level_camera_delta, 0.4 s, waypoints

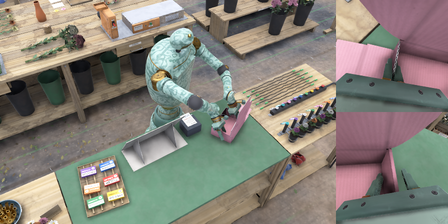R 375 1593 1247, 39 72 -57, -51 -34 -79, 52. L 518 1613 1432, 46 84 -29, -55 1 -84, 2. Base. Camera 1632, -1 73 68, 100 1 0

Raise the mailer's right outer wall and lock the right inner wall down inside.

R500494496497501497499 L499512501503500498498 B500500500
